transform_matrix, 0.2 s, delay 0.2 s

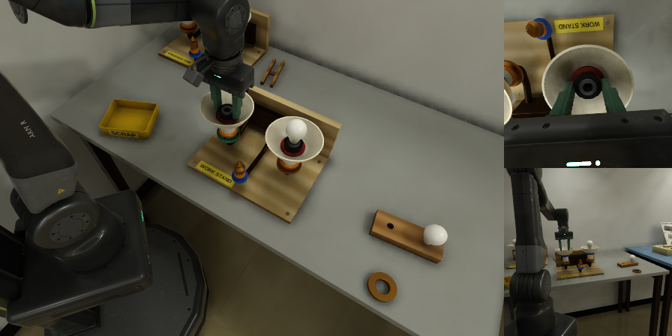R 440 113 161, 0 0 -100, -65 76 0, 40. Camera 320 -379 661, 20 53 -83, 95 -32 2
matrix: -0.756 -0.655 0.001 0.440 -0.655 0.756 0.002 0.113 -0.002 0.001 -1.000 0.161; gripper: 0.040

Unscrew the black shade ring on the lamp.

matrix: -0.078 -0.997 -0.001 0.440 -0.997 0.078 0.002 0.113 -0.002 0.002 -1.000 0.161; gripper: 0.032
